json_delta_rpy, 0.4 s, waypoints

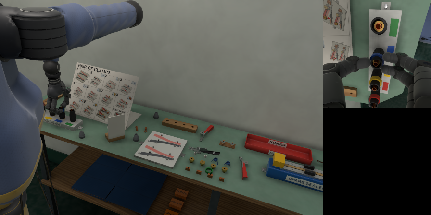R 624 -141 82, 11 -3 -99, -85 52 -12, 23, tips 0 -25 159, 15 21 160, -15 20 160. Base. Camera -735 -443 863, 85 -16 -49, -16 -99 6

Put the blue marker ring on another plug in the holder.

{"arm": {"position": {"x": -0.4, "y": 0.0, "z": -0.3}, "grip": 0.19, "thumb": {"thumb_x": 0.0, "thumb_y": -4.2, "thumb_z": 0.1}, "index": {"index_x": 0.0, "index_y": 4.0, "index_z": 0.1}, "middle": {"middle_x": 0.0, "middle_y": 4.0, "middle_z": 0.0}}, "base": {"forward": 0.0, "left": 0.1, "turn_left": 0.0}}
